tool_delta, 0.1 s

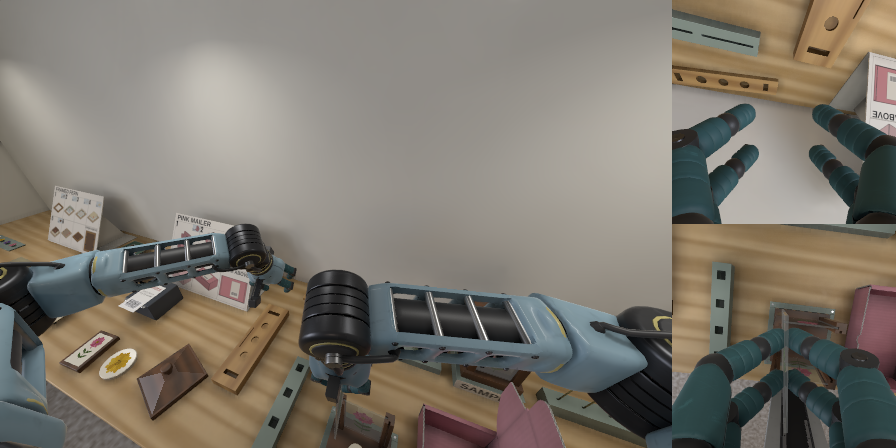R 13 404 198, 6 97 23, 97 0 -22, 0, tips 19 -5 130, 19 8 131, -19 7 130, -19 -5 130. L -161 450 452, 6 88 47, -99 0 11, 41, tips 19 29 131, 19 -29 131, -19 -29 131, -19 29 131. Base. Head 21 30. Camera 1522, 0 51 86, 100 0 0

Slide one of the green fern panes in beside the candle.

R473492504497499514501t500526482i500460467m500463470r500536471 L500500500500500500501t500500500i500500500m500499500r500500500 B500500500
